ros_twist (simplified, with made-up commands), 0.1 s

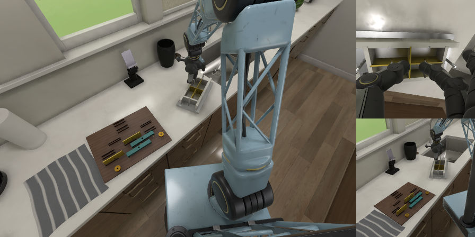R 713 22 1049, 17 -11 -98, 84 -51 21, 15, tips 0 -23 176, 30 94 176, 0 16 178, -30 95 177. Camera 10 196 1675, 55 -6 -83, -11 -99 0

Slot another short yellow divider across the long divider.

twist: {linear: {x: 0.000, y: 0.000, z: 0.000}, angular: {x: 0.00, y: 0.00, z: 0.00}}
gripper: {position: 0.016}
thumb: {thumb_x: 0.000, thumb_y: 0.000, thumb_z: 0.000}
index: {index_x: 0.000, index_y: 0.142, index_z: -0.071}
middle: {middle_x: 0.000, middle_y: 0.019, middle_z: 0.000}
ring: {ring_x: 0.000, ring_y: 0.153, ring_z: -0.082}
